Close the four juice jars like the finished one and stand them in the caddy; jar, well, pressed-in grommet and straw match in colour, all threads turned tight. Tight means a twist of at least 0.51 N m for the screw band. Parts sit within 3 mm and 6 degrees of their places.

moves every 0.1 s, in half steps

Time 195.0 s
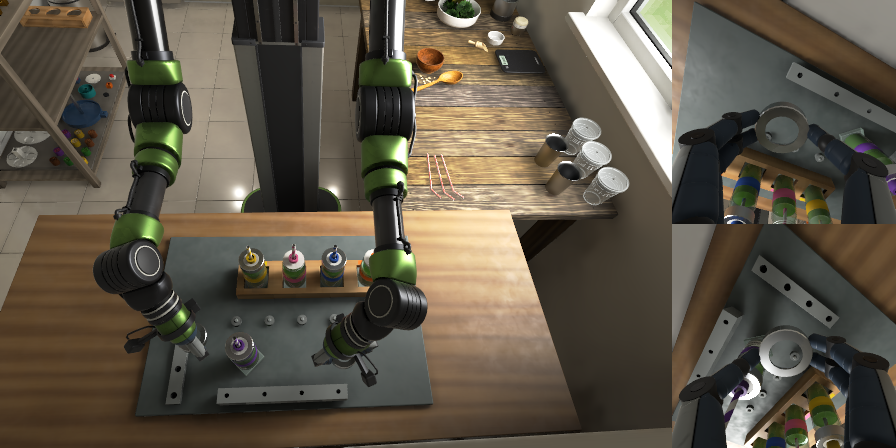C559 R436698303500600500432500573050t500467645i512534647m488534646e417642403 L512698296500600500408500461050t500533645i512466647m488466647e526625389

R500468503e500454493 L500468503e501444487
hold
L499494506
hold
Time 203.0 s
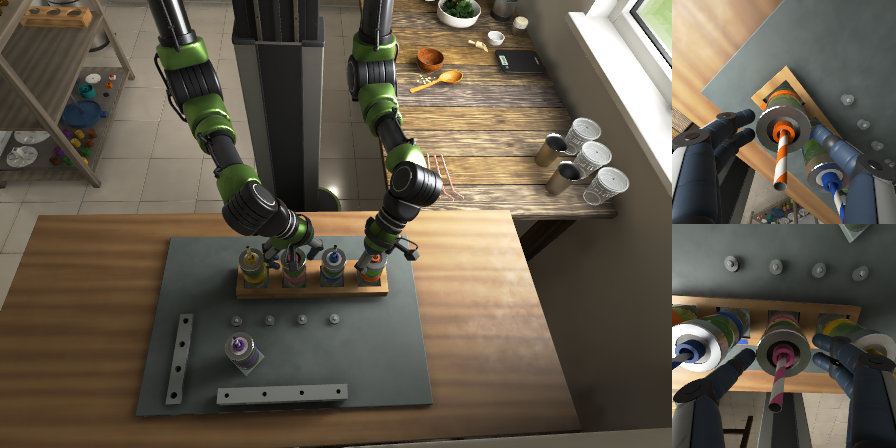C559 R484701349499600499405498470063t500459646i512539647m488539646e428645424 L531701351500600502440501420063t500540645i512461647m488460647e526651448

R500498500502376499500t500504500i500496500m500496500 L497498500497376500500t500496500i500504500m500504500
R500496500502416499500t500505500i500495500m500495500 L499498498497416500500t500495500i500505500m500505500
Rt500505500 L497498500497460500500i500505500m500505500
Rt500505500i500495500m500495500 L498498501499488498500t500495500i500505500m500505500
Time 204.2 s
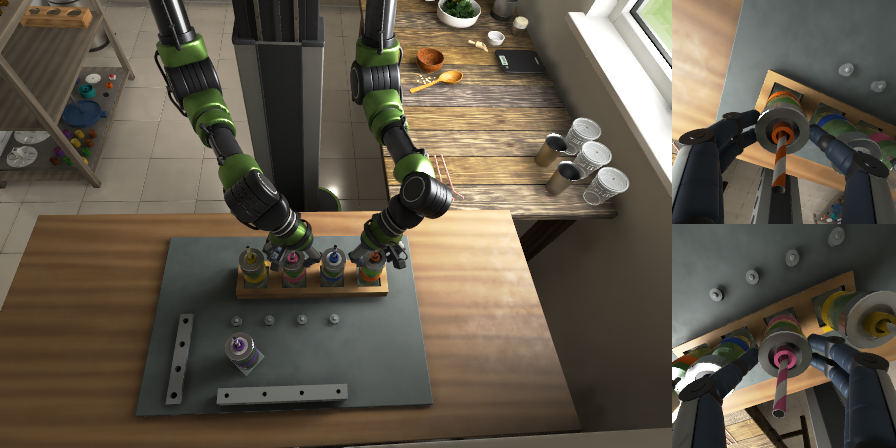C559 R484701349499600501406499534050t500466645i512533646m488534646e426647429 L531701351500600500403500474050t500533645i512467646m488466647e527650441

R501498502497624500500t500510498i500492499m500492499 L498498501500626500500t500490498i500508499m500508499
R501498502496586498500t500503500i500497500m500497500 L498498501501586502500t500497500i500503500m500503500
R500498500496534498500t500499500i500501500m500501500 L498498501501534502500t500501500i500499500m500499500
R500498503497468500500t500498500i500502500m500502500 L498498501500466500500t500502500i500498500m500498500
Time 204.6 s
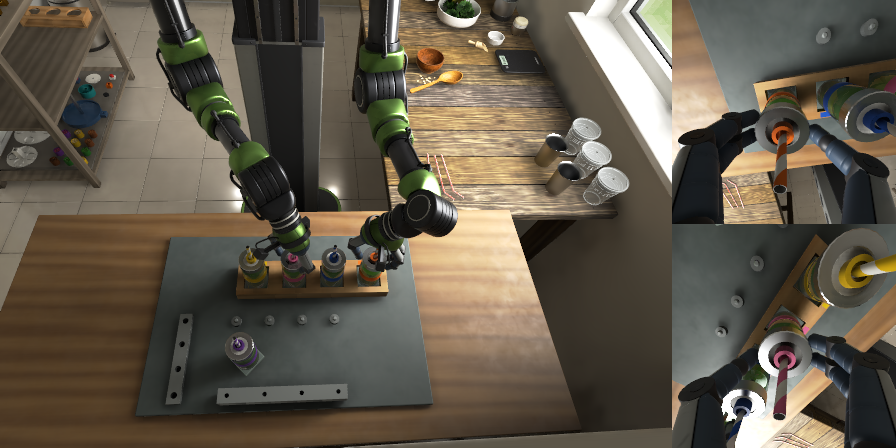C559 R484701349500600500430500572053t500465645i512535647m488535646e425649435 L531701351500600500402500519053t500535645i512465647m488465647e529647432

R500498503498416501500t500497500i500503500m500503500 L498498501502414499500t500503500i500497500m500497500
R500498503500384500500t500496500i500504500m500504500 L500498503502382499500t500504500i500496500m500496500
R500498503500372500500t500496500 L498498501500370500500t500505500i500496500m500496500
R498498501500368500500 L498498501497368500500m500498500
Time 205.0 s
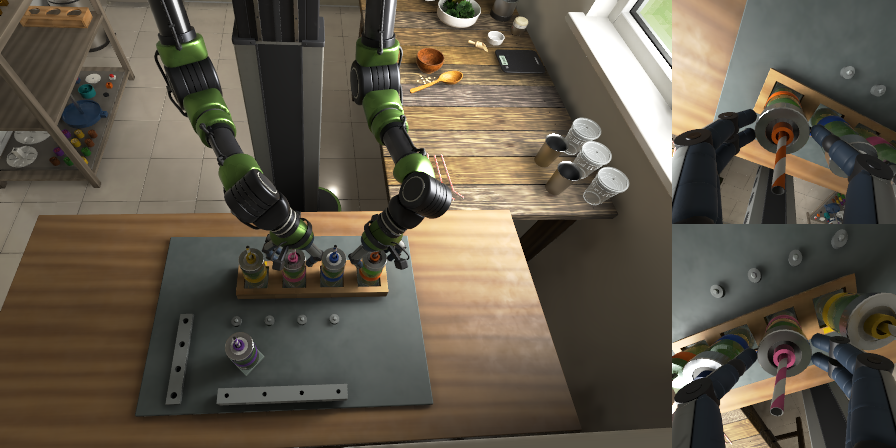C559 R484701349499600500401499511060t500461645i512538647m488538646e426647429 L531701351500600501413501451061t500539645i512462647m488461647e527650441

R498498501500368500500 L498498501497368500500t500502500
R500498500502368499500i500501500 L500498503497368500500
R500498500502376499500t500504500i500496500m500496500 L498498501497376500500t500496500i500504500m500504500
R500498503502416499500t500505500i500495500m500495500 L497498500497416500500t500495500i500505500m500505500
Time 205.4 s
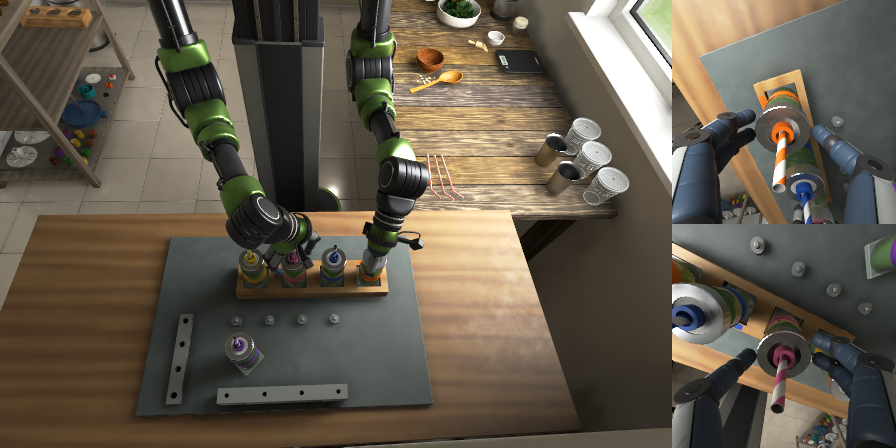C559 R484701349499600499422499437059t500461645i512538647m488538646e431642417 L531701351500600501473501404060t500539645i512462647m488462647e524651452

R500498503502460499500 L497498500i500505500m500505500
Rt500505500i500495500m500495500 L498498501499488498500t500495500i500505500m500505500
R498498501500504500500t500501500i500499500m500499500 L498498504500502500500t500495500i500500499m500500499
R498498501500542500500t500505499i500496499m500496499 L498500504500542500500t500497500i500502500m500503500
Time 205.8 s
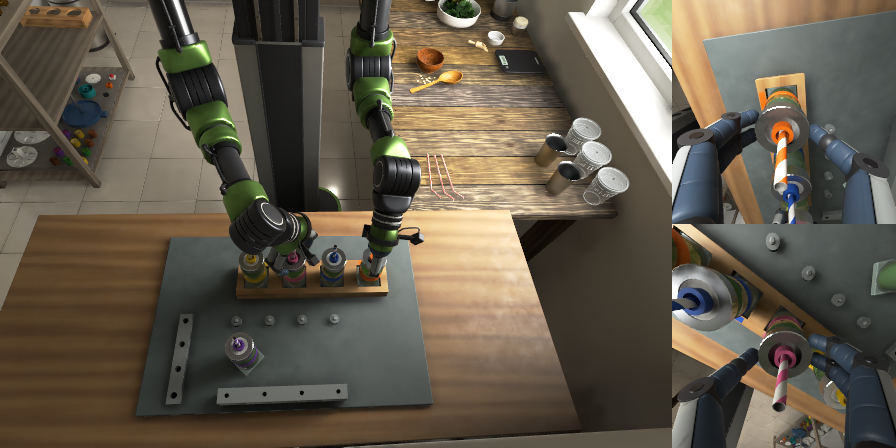C559 R484701349500600500427500432053t500464645i512534647m488535647e433640414 L531701351500600500481500402053t500534645i512464647m488464647e524651454

R498500501500586500500t500510498i500492499m500492499 L498500504500588500500t500493499i500506499m500506499
R498500501500618500500t500514497i500490498m500490498 L498500501500620500500t500489497i500511498m500511498
R498498501499630498500 L498498501500632500500t500488497
R498498501499632498500t500514497i500490498m500489498 L498498501500634503500t500487497i500511498m500511498
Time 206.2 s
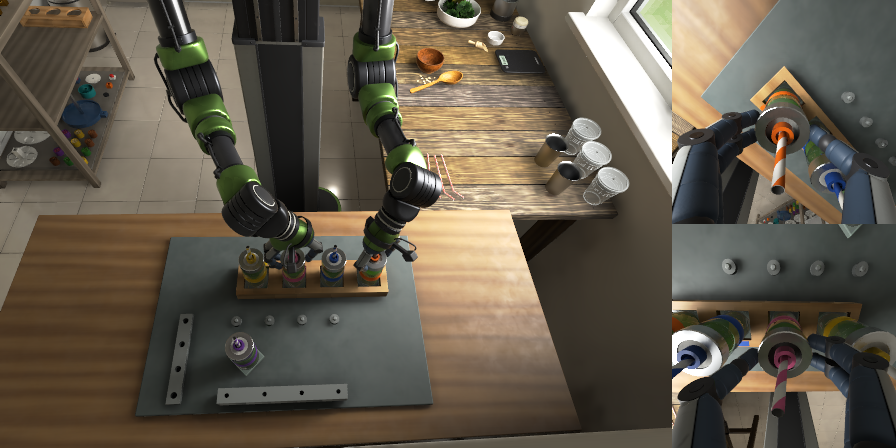C559 R484701349499600500400499495051t500466645i512533646m488534646e428645424 L531701351501600501422501438050t500533645i512466646m488466646e526651448

R498498501499632498500 L498498501500634503500
R500498503497632500500 L498498501501634502500
R501498502497624500500 L498498501501626502500
R501498502496586498500 L498496501501588502500
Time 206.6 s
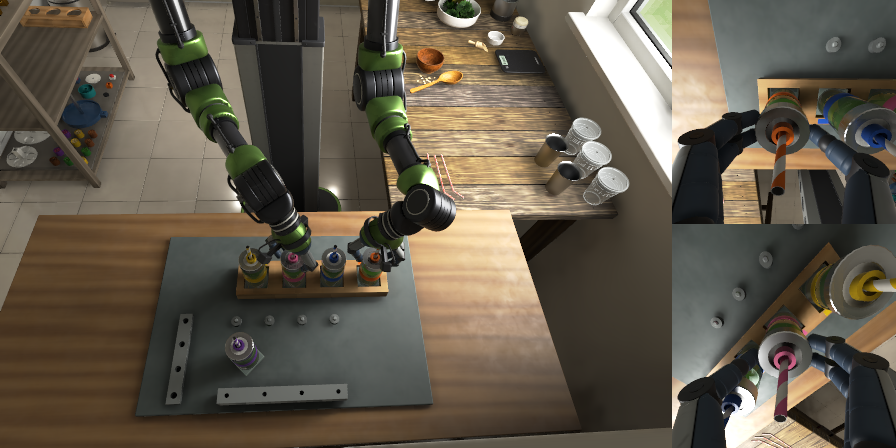C559 R484701349499600501421499561050t500466645i512533646m488534646e425648433 L531701351501600500400501504050t500533645i512466646m488466646e529648435

L500496503501544502500
hold
L498498504
hold
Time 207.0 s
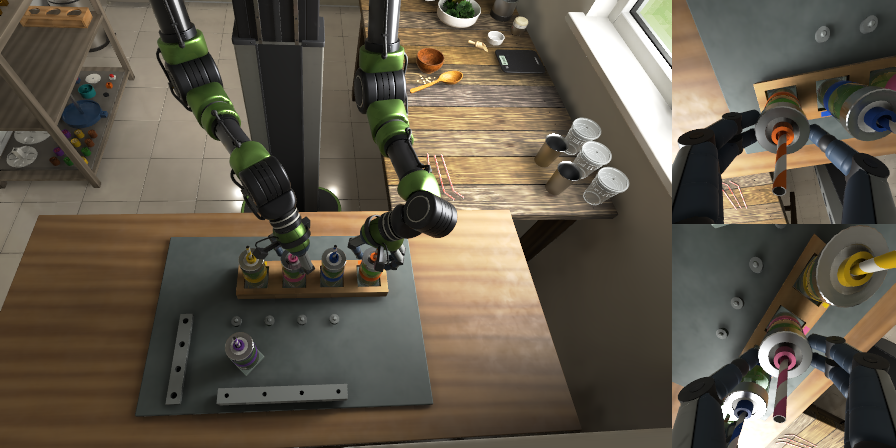C559 R484701349500600500433500574050t500466645i512533646m488534646e425649435 L531701351500600500403500523050t500533645i512466646m488466646e529647432

Rt500510499i500492499m500492499 Lt500490498i500508499m500508499
Rt500503500i500497500m500497500 L498498501500498500500t500497500i500503500m500503500
R500498503500492500500t500499500i500501500m500501500 L498498501500490500500t500501500i500499500m500499500
R500498503500454500500t500498500i500502500m500502500 L498498501500454500500t500502500i500498500m500498500
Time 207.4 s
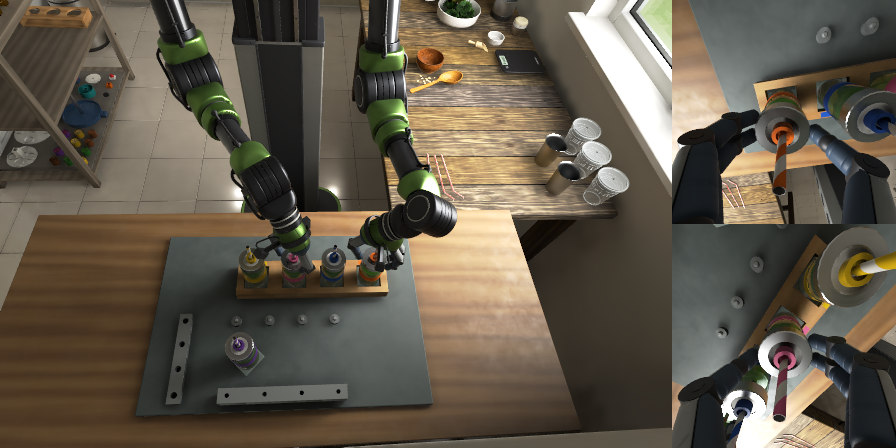C559 R484701349500600500432500573052t500465645i512534647m488534647e425649435 L531701351500600500402500521052t500534645i512465647m488465647e529647432

R500500503500414500500t500497500i500503500m500503500 L498498501500412500500t500503500i500497500m500497500
R497498502500384500500t500496500i500504500m500504500 L500498503500382500500t500504500i500496500m500496500
R498498504500372500500 L500498503500372500500
R498498501500368500500 L500498503499368498500t500503500m500498500
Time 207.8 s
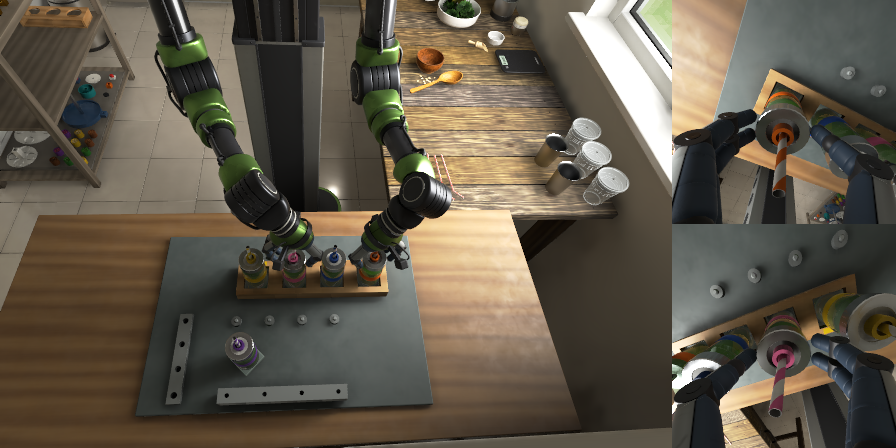C559 R484701349499600500401499511060t500461645i512538647m488538646e426647429 L531701351500600501413501451060t500539645i512462646m488461647e527650442

R500498500502368499500 L498498501497368500500
R500498500502368499500t500499500i500501500m500501500 L498498501497368500500i500499500
R498498501502376499500t500504500i500496500m500496500 L498498501497376500500t500496500i500504500m500504500
R500498503502416499500t500505500i500495500m500495500 L497498500497416500500t500495500i500505500m500505500
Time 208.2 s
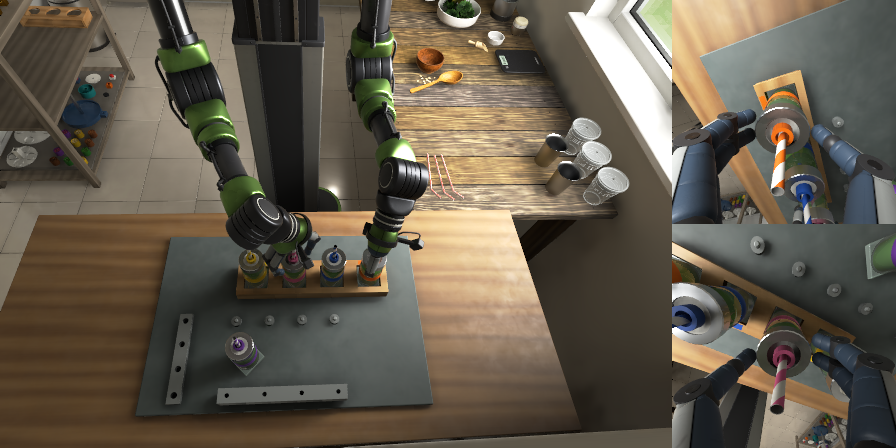C559 R484701349499600499422499437059t500462645i512537647m488537646e431642417 L531701351500600501473501404059t500538645i512463646m488462647e524651452

hold
R500498503500488500500t500505500i500495500m500495500 L498498501497488500500t500495500i500505500m500501500
R497498502500504500500t500502500i500498500m500499500 L497498502500504500500t500499500i500501500m500501500
R497498502500544500500t500506499i500495499m500495499 L498498504500542500500t500495499i500504499m500505499
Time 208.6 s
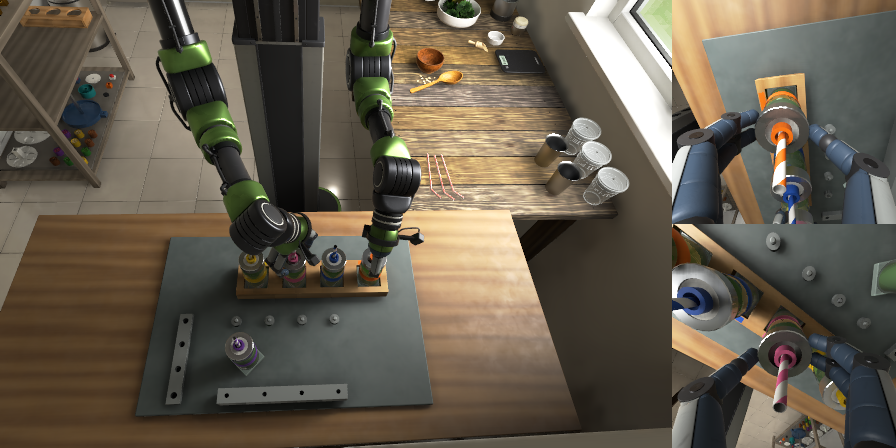C559 R484701349500600500427500431053t500465645i512535647m488535647e433640414 L531701351500600500481500402053t500535645i512465647m488464647e524651454

R498500501500588500500t500511498i500491499m500491499 L498500504502588499500t500490498i500508498m500509498
R498500501500618500500t500513497i500490498m500490498 L498498501500620500500t500488497i500511498m500510498
R498498501499630498500t500514497i500489498m500490498 L497498502498632501500t500487498i500511499m500510499
R498498501499632498500 L498498501500634503500m500510499
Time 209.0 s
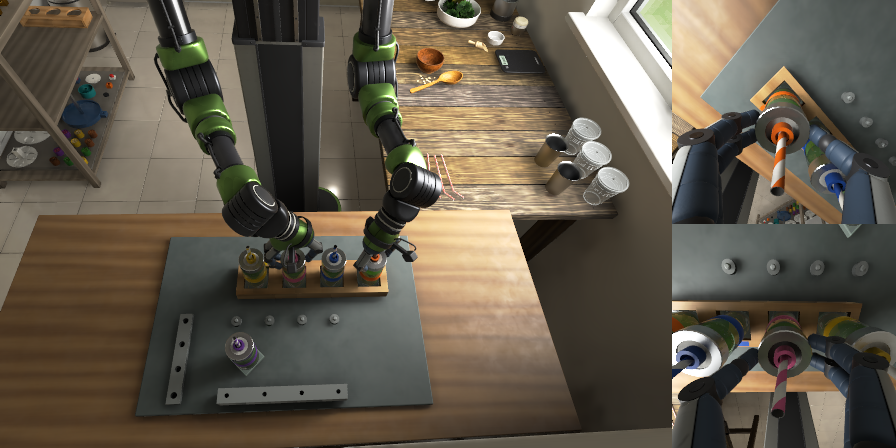C559 R484701349499600500400499495050t500466645i512533646m488533646e428645424 L531702351501600500422501438050t500533645i512466646m488466646e526651448

R498498501499632498500m500490498 L498498501501634502500
R498498501497630500500 L498498501501634502500i500511498
R501498502497622500500t500510498i500492499m500492499 L498498501501626502500t500490498i500508499m500508499
R501498502496584498500t500503500i500497500m500497500 L498498501501586502500t500497500i500503500m500503500
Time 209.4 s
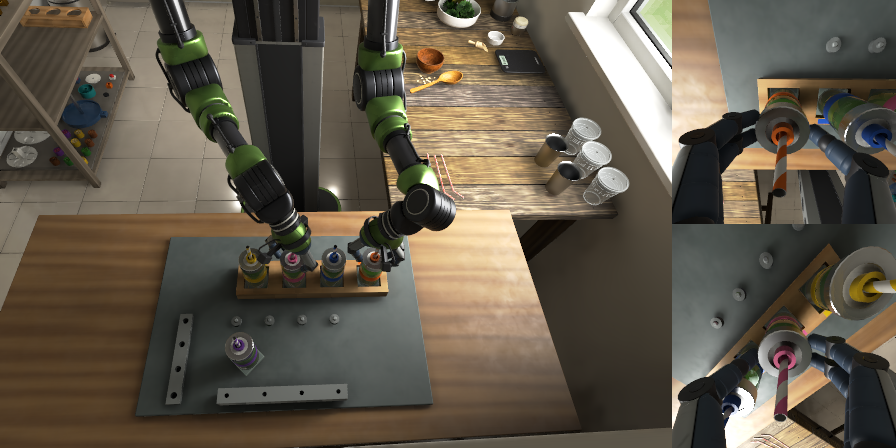C559 R484701349499600500425499567051t500466645i512534647m488533646e425648433 L531701351500600499401501512050t500533645i512466647m488466646e529648435

R501498502499534498500t500499500i500501500m500501500 L500498503501534502500t500501500i500499500m500499500
R500498503500468500500t500498500i500502500m500502500 L500498503503466500500t500502500i500498500m500498500
R500498503500416500500t500497500i500503500m500503500 L500500503502414499500t500503500i500497500m500496500
R500498503500384500500t500496500i500504500m500504500 L498500501500382500500t500504500i500495500m500496500
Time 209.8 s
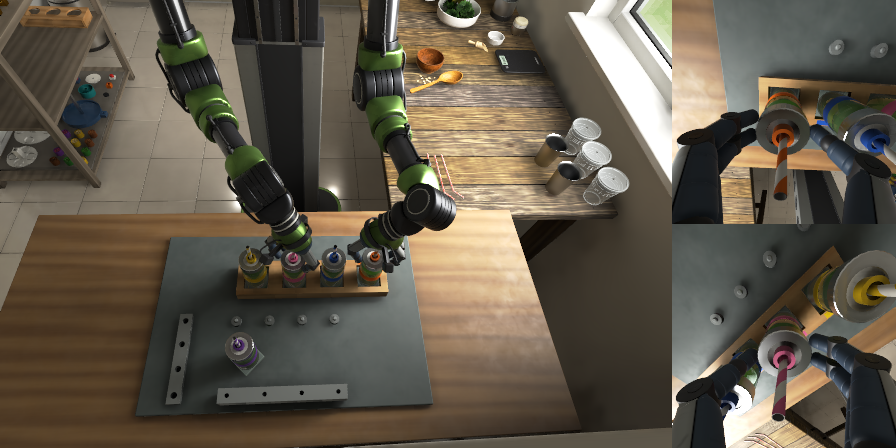C559 R484701349499600500413499549056t500463645i512536647m488536647e425648433 L531702351501600501401501489056t500537645i512464647m488463647e529648435

R500498503500372500500t500496500 L498498501500372500500i500496500m500497500
R500498503500368500500t500498500 L498498501498368501500t500503500
R498498501502368499500t500499500 L498498501499368498500
R498498501502368499500m500501500 L500498503499368498500
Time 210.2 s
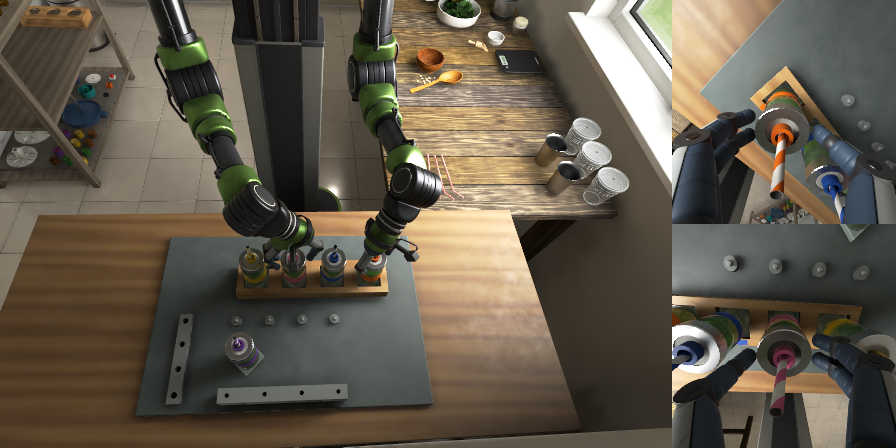C559 R484701349498600499402498480061t500460645i512539647m488538647e428645423 L531702351500600502432501427061t500540645i512461647m488461647e526651448

R498498501502376499500t500504500i500496500m500496500 L498498501497376500500t500496500i500504500m500504500
R500498503502416499500t500505500i500495500m500495500 L497498500496416501500t500495500i500505500m500505500
R501498502502460499500i500495500
R500498503t500505500i500495500m500495500 L497498502499488498500t500495500i500505500m500500501
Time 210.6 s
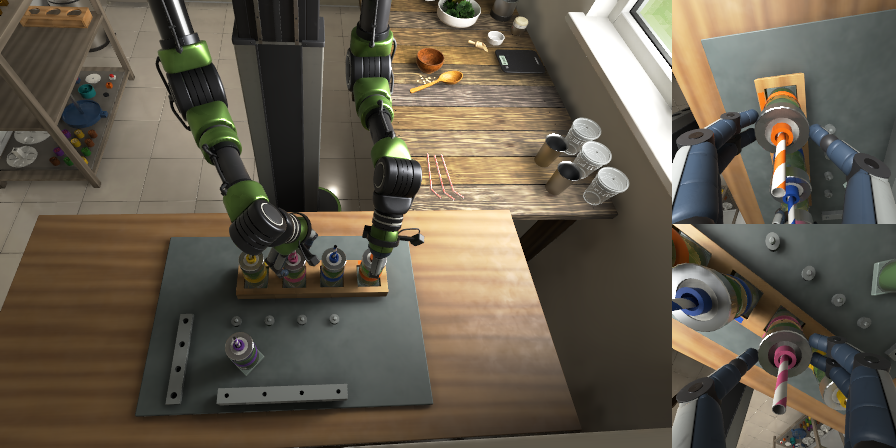C559 R484701349500600500429500430054t500464645i512535647m488535647e433640415 L531702350500600500483500401054t500535645i512464647m488464647e524651454

R498498501500504500500t500502500i500498500m500499500 L498498504500504500500t500499500i500501500m500501500
R498498501500542500500t500506499i500495499m500495499 L498498504500542500500t500495499i500504499m500504499
R498500501500586500500t500511498i500491498m500491498 L498498504500588500500t500491498i500508498m500509498
R498500501500618500500t500513497i500490498m500489498 L498498501500620500500t500487497i500511498m500511498
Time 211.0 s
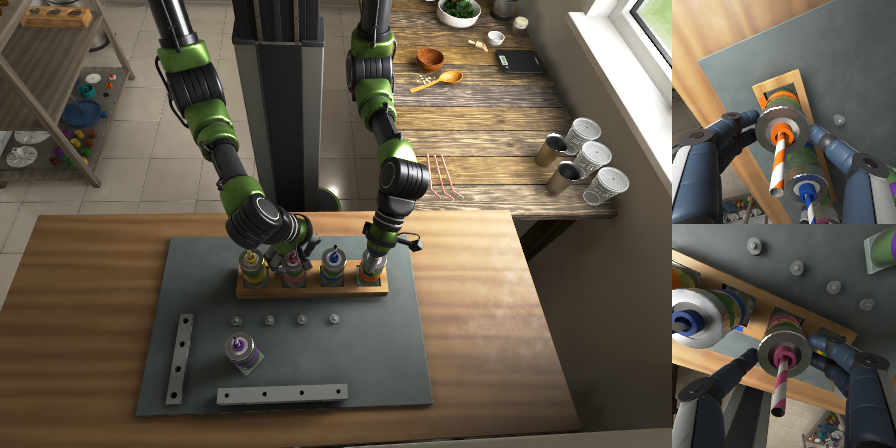C559 R484701349499600500410499456051t500465645i512534646m488534646e431642418 L531702351500600501453501412051t500534645i512466646m488465646e524651452

R498498501499630498500t500514497i500489498m500489498 L498498501500632500500
R498498501499632498500 L498498501498634501500t500487497i500511498
R498498501499632498500 L498498501498634501500
R500498503497632500500 L498498501501634502500m500510499
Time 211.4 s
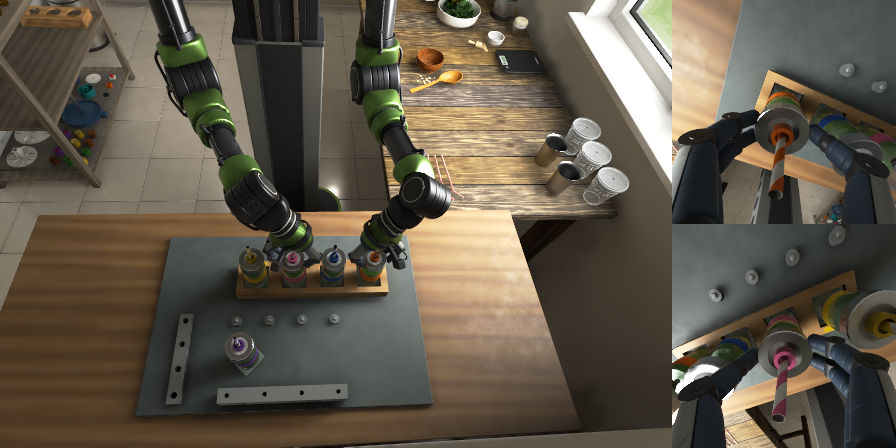C559 R484702349499600501406499535050t500466645i512533646m488533646e426647429 L531702351501600500403501475050t500533645i512466646m488465646e527650442

R500498503497624500500 L498498501501626502500
R501498502496586498500 L498496501501588502500
hold
hold
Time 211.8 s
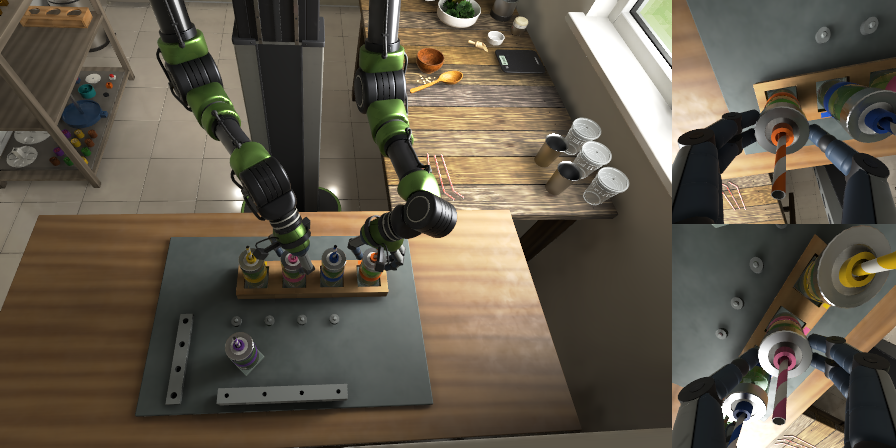C559 R484702349500600500433500574050t500466645i512534646m488534646e425649435 L531702351500600500403500523050t500533645i512466646m488465646e529647432

R500496503500502500500
hold
hold
Rt500510498i500492499m500492499 Lt500490499i500508499m500508499
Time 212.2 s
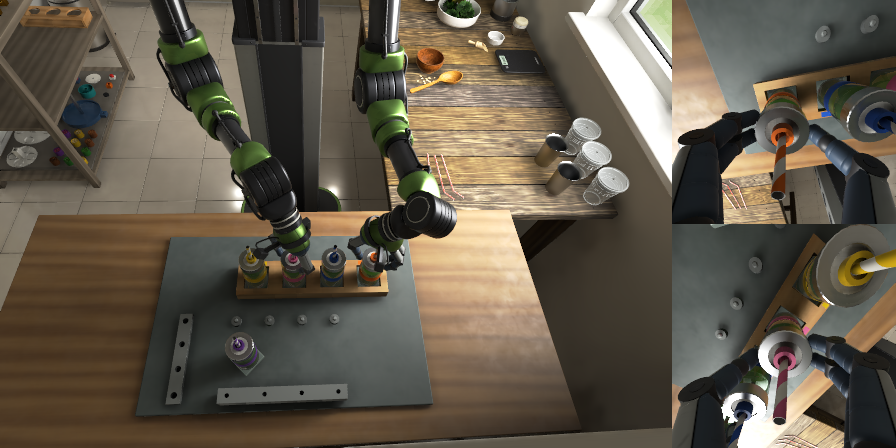C559 R484702349499600500433500574050t500466645i512533646m488533646e425649435 L531702351500600500403500523050t500533645i512466646m488465647e529647432

R500498503500490500500t500503500i500497500m500497500 L500498503500490500500t500497500i500503500m500503500
R500498503500454500500t500499500i500501500m500501500 L498498501500454500500t500501500i500499500m500499500
R500498503500414500500t500498500i500502500m500502500 L498498501500412500500t500502500i500498500m500498500
R498498501500384500500t500497500i500503500m500503500 L498498501500382500500t500503500i500496500m500496500
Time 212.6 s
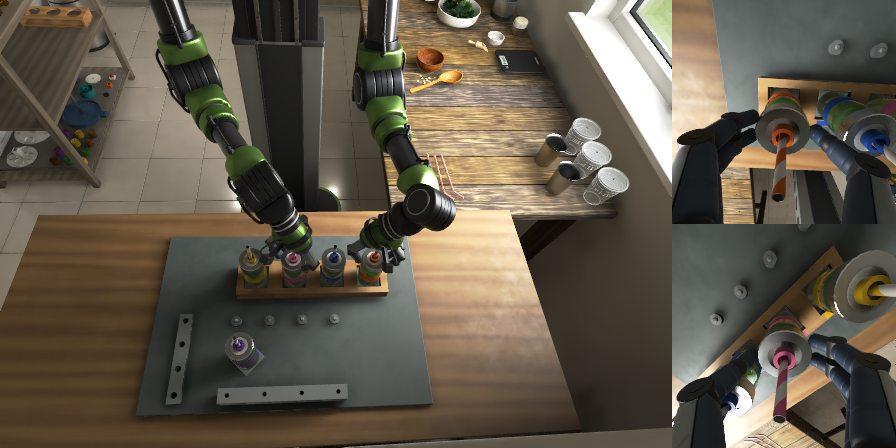C559 R484701349499600500413499549054t500464645i512535647m488535646e425648433 L531702351500600501401500489054t500536645i512465647m488464647e529648435

R500500503502372499500t500496500i500504500m500504500 L500498503500370500500t500503500i500495500m500495500
R498498501500368497500 L500498503499368498500t500503500i500497500m500497500
R498498501500368497500 L500498503499368498500i500498500
R498498501502368499500 L498498501497368500500
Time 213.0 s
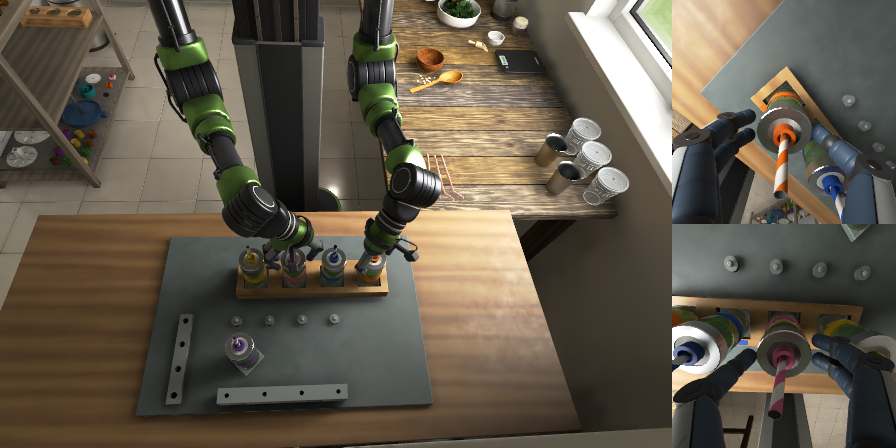C559 R484702349499600500405499470061t500461645i512538647m488538646e428645423 L531702351501600502440502420061t500539645i512461647m488461647e526651448

R500498503500376500500t500504500i500496500m500496500 L498498501497376500500t500496500i500504500m500504500
R500498503502416499500t500505500i500495500m500495500 L497498500496416501500t500495500i500505500m500505500
L497498500497460500500m500505500
R498498501500488500500t500501500i500495500m500495500 Lt500495500i500505500m500505500
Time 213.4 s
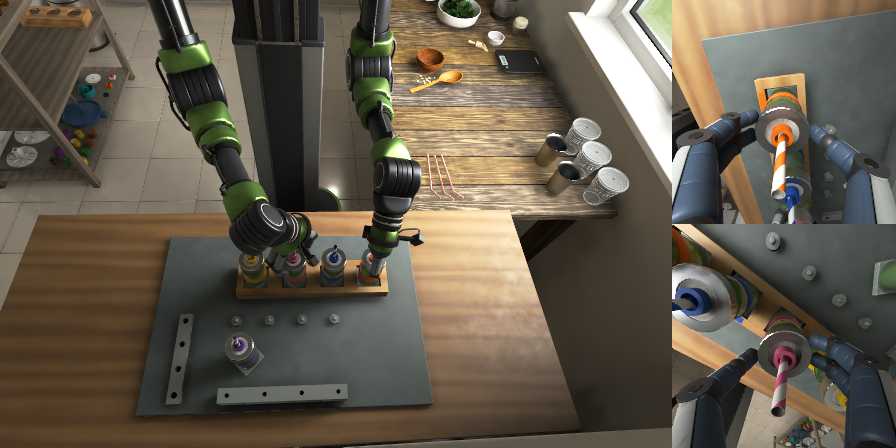C559 R484702349500600500429500430054t500464645i512535647m488535647e433640415 L531702350500600500483500401054t500535645i512465647m488464647e524651454

R497498502500504500500t500502500i500498500m500499500 L497498502500504500500t500499500i500501500m500501500
R498498501500542500500t500507499i500495499m500495499 L498498504500542500500t500495499i500504499m500505499
R498500501500588500500t500513498i500492499m500492499 L498500504500586500500t500490498i500508499m500508499
R498500501500618500500t500514497i500491498m500490498 L498500504500620500500t500486497i500510498m500510498
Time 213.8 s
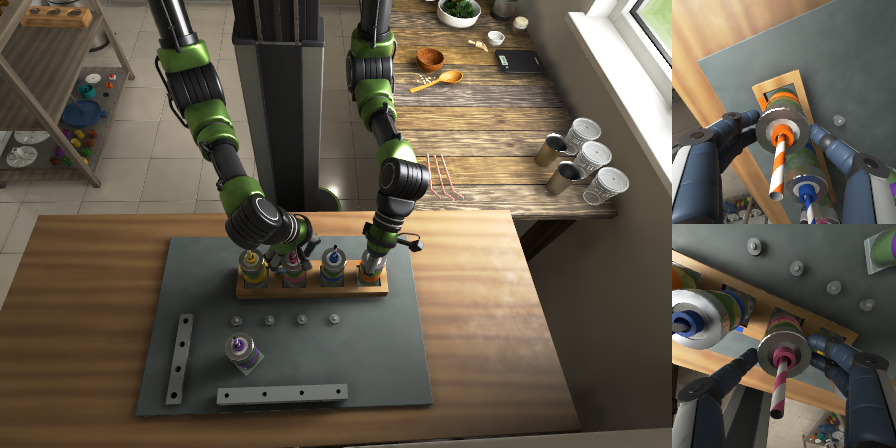C559 R484702349499600500410499456051t500465645i512533646m488534646e431642418 L531702351500600501453501412051t500534645i512466646m488466647e524651452

R500498503500630500500t500514497i500490498m500489498 L497498502500632500500
R500498503499632498500 L497498502498634501500t500486497i500510498m500510498
R500498503497632500500m500488498 L498498501500634503500
R498498501497630500500 L498498501501632502500
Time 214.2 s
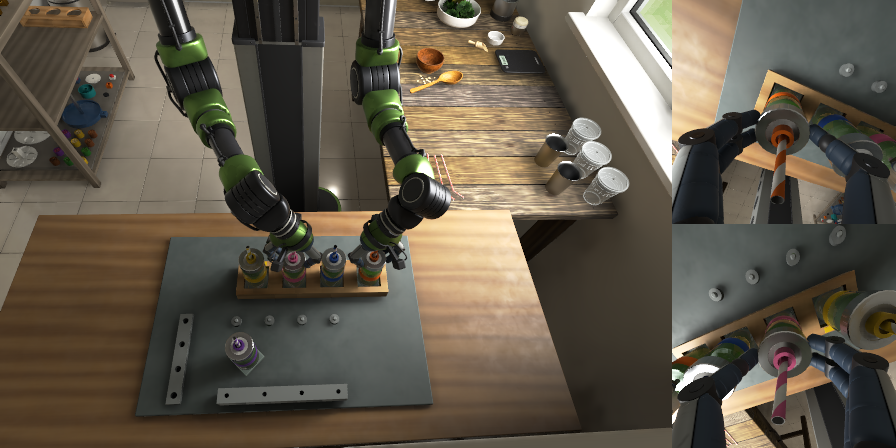C559 R484702349499600501406499534050t500466645i512533646m488534646e426647429 L531702351501600500403501475050t500534645i512467646m488466646e527650442

R498498501497622500500 L500498503501624502500
R500498500496588498500 L500498503501588502500
hold
hold
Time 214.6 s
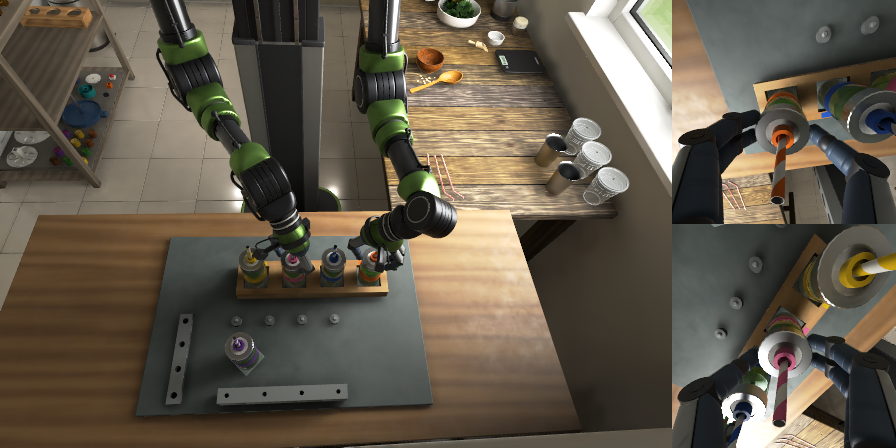C559 R484702349500600500433500574050t500466645i512533646m488534646e425649435 L531702351500600500403500523050t500534645i512467646m488466646e529647432

hold
hold
L498498501
Rt500507499i500494499m500493499 Lt500493499i500506499m500506499
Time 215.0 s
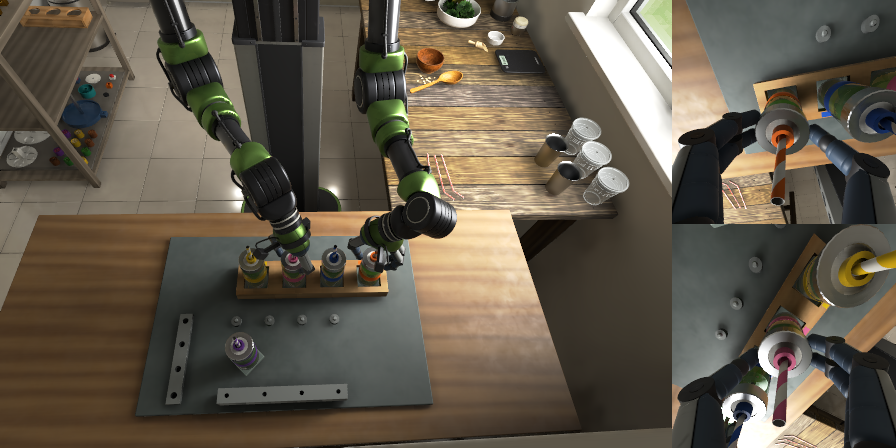C559 R484702349499600500433500574050t500466645i512533646m488534646e425649435 L531702351500600500403500523050t500534645i512467646m488466646e529647431

Rt500501500i500499500m500499500 Lt500499500i500501500m500501500
R500498503500482500500t500499500i500501500m500501500 L500498503500482500500t500501500i500499500m500499500
R500498503500450500500t500497500i500502500m500502500 L500498503500448500500t500502500i500497500m500497500
R500498503500418500500t500496500i500503500m500503500 L500498503500418500500t500503500i500496500m500496500
